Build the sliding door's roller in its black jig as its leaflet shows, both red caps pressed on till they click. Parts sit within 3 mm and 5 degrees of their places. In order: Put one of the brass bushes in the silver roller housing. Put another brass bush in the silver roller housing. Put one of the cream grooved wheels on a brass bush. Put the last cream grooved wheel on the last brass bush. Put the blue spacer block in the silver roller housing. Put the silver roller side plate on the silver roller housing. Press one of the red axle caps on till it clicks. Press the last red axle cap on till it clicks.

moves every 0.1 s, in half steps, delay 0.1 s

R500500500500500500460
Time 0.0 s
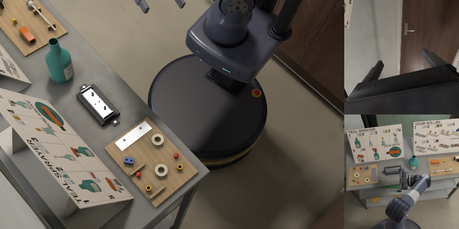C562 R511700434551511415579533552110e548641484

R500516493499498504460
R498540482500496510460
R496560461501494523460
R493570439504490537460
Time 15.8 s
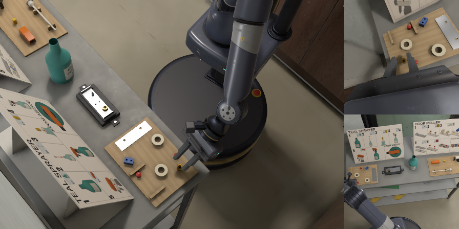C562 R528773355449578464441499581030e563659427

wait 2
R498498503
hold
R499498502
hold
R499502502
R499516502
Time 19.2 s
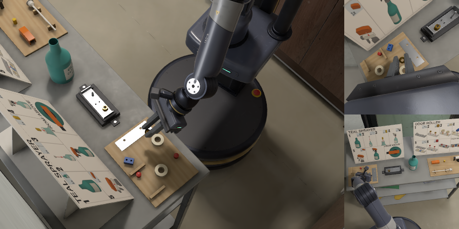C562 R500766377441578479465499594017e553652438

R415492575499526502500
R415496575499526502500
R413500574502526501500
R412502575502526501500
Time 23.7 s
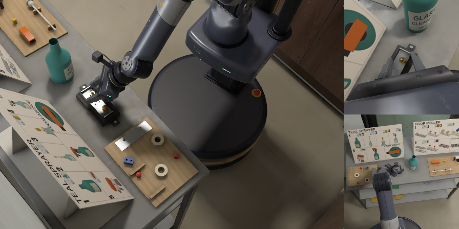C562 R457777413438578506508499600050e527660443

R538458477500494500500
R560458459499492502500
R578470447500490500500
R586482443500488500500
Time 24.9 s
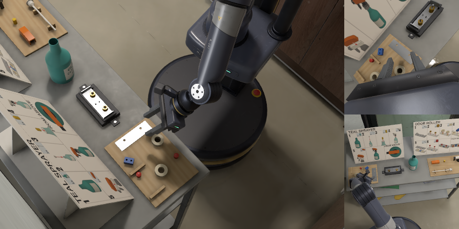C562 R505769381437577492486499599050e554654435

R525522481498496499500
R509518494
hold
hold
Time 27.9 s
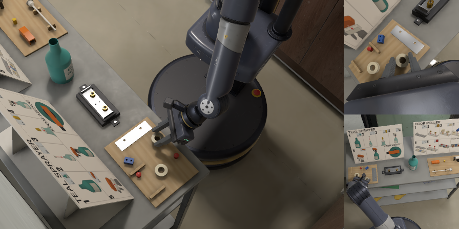C562 R509777377438578490483499599036e556659428

R425456555500512500500
R412468564500516500500
R411480565502516501500
R410488564502516501500
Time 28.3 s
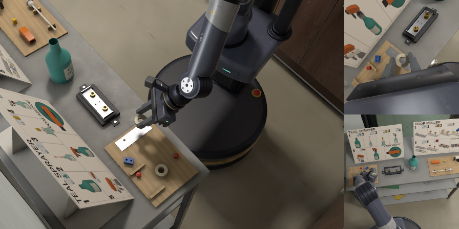C562 R494767388438578495491500600036e550653439

R410494564499516502500
R410500564499514502500
R409506566500514500500
R414516562502514501500
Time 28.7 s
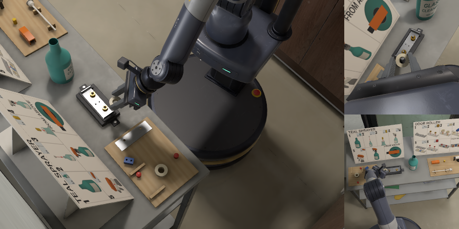C562 R474766402437578502503499600036e541653444

R426526554502514501500
R447528539499510502500
R472526520
R493518507
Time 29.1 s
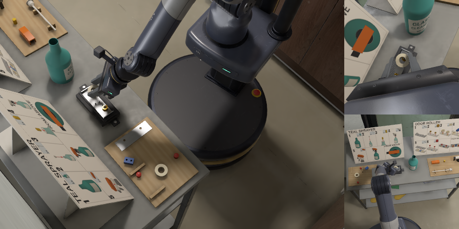C562 R458771413438578508512499599036e531656445

hold
R502502501
hold
hold
hold
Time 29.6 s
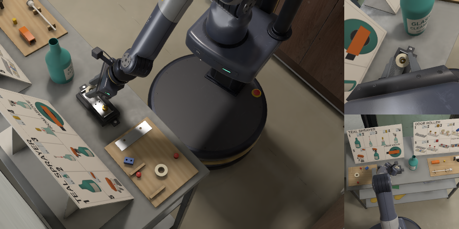C562 R457773414438578508512499599036e529658444

hold
hold
R503498499
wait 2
R499500502
hold
R499502502501500498500
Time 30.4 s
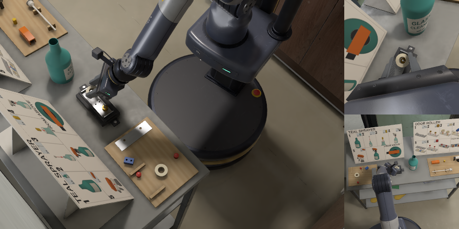C562 R457773414438578508512499599036e529658444

R500504500
R500508500
R502510501
R501510503
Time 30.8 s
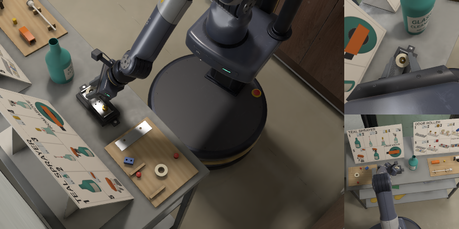C562 R457775413438578509512499599036e529659443

R501510503
R499510502
R500510500
R502506501
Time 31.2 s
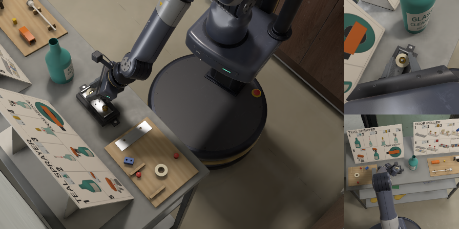C562 R457777414438578509512499599036e527660442

hold
hold
hold
R499500502500500500514
hold
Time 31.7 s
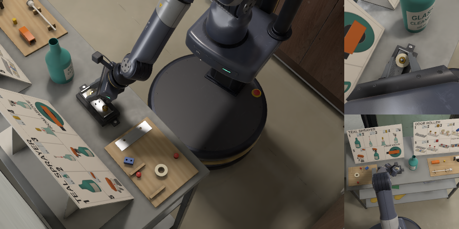C562 R457778414438578509512499599036e527660442

hold
R502498501
R502490501
R502478501
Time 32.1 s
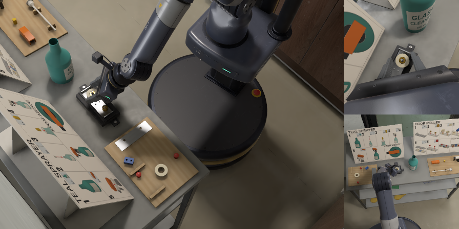C562 R457778414438578509512499599050e527661442

R514468487500496500500
R537462460500486500500
R559462436500476500500
R569472424500472500500
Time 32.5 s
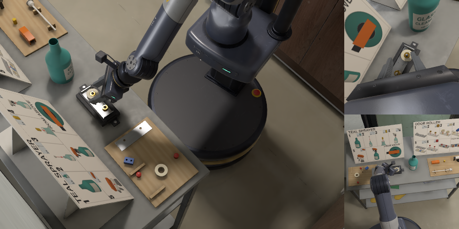C562 R462771408437578504505499600050e532657443

R574484417500470500500
R576488414498468499500
R578492415498468499500
R579496414500468500500
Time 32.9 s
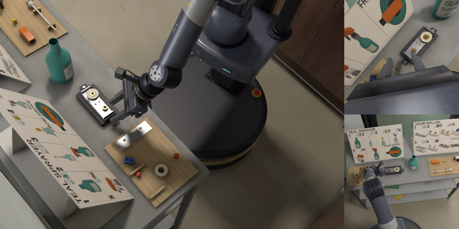C562 R479767389438578490482499598050e541654441

R576498414500468500500
R579500414498466499500
R578504415498468499500
R577508417498468499500
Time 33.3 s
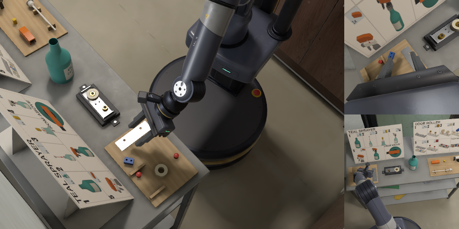C562 R496767370442578475459499591050e549655436

R574512417500470500500
R564516428500472500500
R549520446499478497500
R527520472499488497500
